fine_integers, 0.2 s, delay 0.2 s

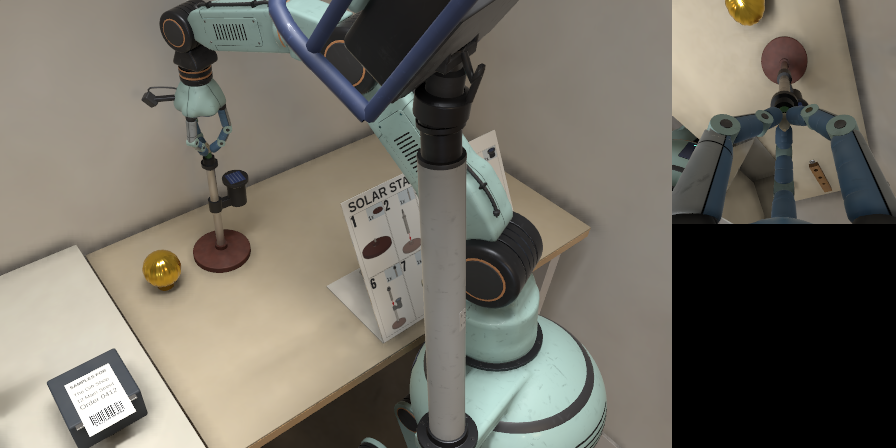R 563 86 294, 0 0 -100, 38 -92 0, 7, tips 0 -10 145, 10 6 145, -11 6 145. Base. Camera -309 697 1020, 49 -56 -67, -75 -66 2
56256,8620,29382,-30790,-6109,18,691,0,-1047,14540,980,573,14534,-1087,626,14519,0,0,0

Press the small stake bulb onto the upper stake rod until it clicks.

56272,8621,28581,-30790,-6110,43,0,0,279,13808,-719,-508,13350,647,-384,13425,2,-1,0
